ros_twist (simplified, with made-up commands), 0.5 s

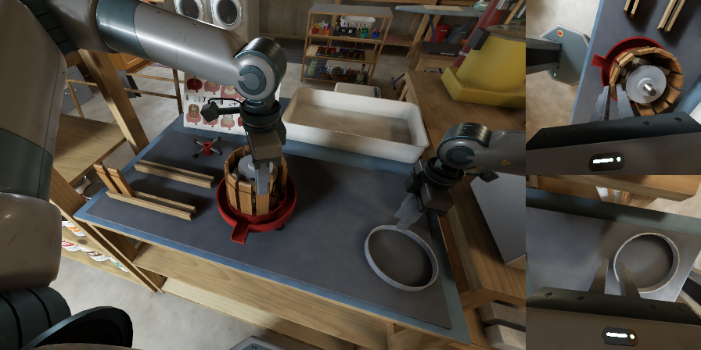R 559 -246 60, 1 0 -100, -100 1 -1, 24. L 456 123 196, 0 -1 -100, 88 48 0, 16. Base. Head 17 46. Camera 133 22 583, 66 20 -72, 29 -96 0

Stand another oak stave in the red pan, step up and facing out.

right_twist: {linear: {x: 0.000, y: 0.000, z: 0.000}, angular: {x: 0.00, y: 0.00, z: 0.00}}
right_gripper: {position: 0.024}
left_twist: {linear: {x: 0.001, y: 0.009, z: 0.050}, angular: {x: 0.00, y: 0.00, z: -0.01}}
left_gripper: {position: 0.016}
cmd_vel: {linear: {x: 0.000, y: 0.000}, angular: {z: 0.000}}
head: {pan: 0.00, tilt: 0.00}
